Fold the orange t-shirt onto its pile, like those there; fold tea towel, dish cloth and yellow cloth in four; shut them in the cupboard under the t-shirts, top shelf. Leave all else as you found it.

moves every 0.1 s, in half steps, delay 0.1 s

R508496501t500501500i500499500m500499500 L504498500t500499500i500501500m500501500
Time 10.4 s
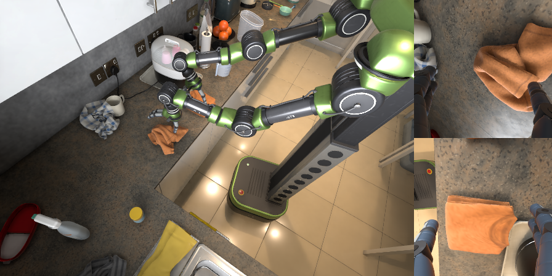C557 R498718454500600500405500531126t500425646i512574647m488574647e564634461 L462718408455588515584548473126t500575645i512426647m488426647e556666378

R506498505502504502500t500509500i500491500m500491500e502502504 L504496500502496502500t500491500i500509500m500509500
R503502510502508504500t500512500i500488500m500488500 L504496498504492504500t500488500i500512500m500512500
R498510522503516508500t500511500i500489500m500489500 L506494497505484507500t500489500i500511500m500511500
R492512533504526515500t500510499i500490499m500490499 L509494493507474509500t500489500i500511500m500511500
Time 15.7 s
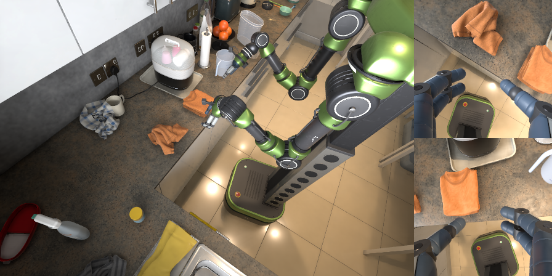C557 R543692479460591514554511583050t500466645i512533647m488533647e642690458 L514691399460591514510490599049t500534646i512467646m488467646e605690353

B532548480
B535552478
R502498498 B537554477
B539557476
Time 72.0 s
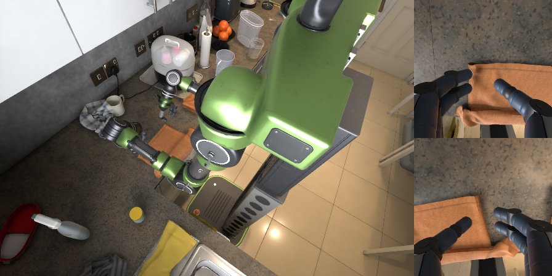C557 R465726426501600500557499582031t500475646i512523646m488524647e557687415 L435726378501600500551500586031t500525646i512476647m488477647e501688324

R500498500 L502498500
hold
hold
R502508498500498500500 L503508494
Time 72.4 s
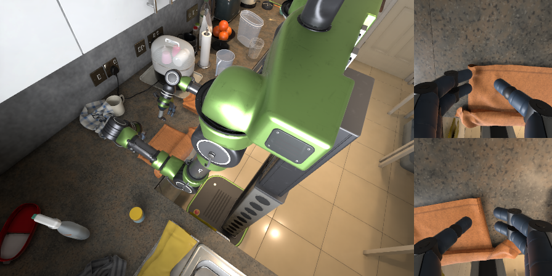C557 R465726426500600500557500582031t500475646i512523646m488524647e555687415 L435726379500600500551500586031t500525646i512476647m488477647e501688324

R500520496 L504520486
R501536492500494500500 L507536477
R501550490500492500500 L507548471
R501558488500492502500 L509556471
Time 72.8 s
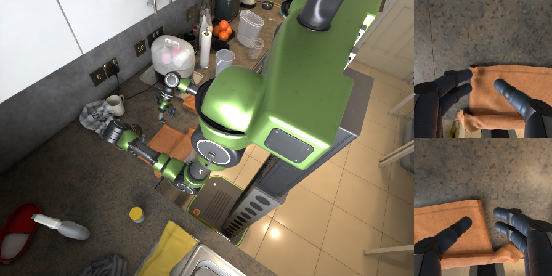C557 R464730425501600500555500584031t500475646i512523646m488524647e556687415 L435730376500600500551500586031t500525646i512476647m488477647e502688323

R501560490500492502500 L507560473
R501550494 L504550482
R502538498 L503540490
R502526500 L502526498
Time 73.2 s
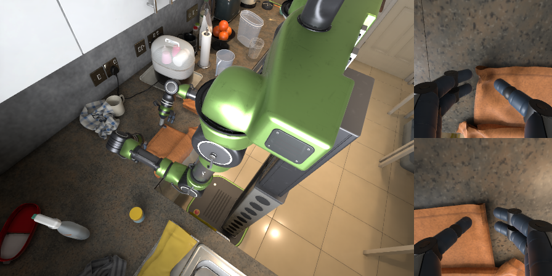C557 R464740424500600500551500586031t500475646i512523646m488524647e556687414 L436740372500600500551500586031t500525646i512476647m488477647e505689321

R502518500 L502516500
L502508500
hold
hold
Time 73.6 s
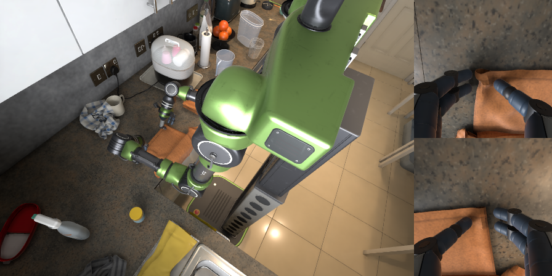C557 R464743424500600500551500586031t500476646i512523646m488524647e556687414 L436743372500600500551500586030t500524646i512476647m488477647e505689321

Rt500504500i500496500m500495500 Lt500495500i500504500m500504500
R500502498t500505500i500495500m500494500 L504500500i500505500m500505500
R500502496t500505500m500494500 L506500503t500495500m500505500
R501502494t500505500i500495500m500494500 L506502505t500495500i500505500m500505500
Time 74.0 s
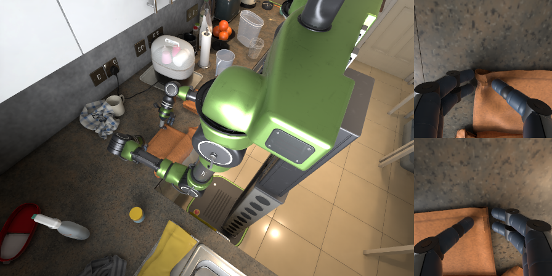C557 R464743424500600499551501586023t500479645i512520646m488519647e556687414 L436743372500600500551500586023t500520646i512480647m488481647e505689321

R501502494t500505500i500495500m500494500 L506502505t500495500i500505500m500505500
R499502494t500505500i500495500m500494500 L506504505t500495500i500505500m500505500
R499502494t500505500i500495500m500494499 L506504505t500495500i500505500m500505500
R499502494t500504500i500495500m500494499 L506504505t500495500i500505500m500505500
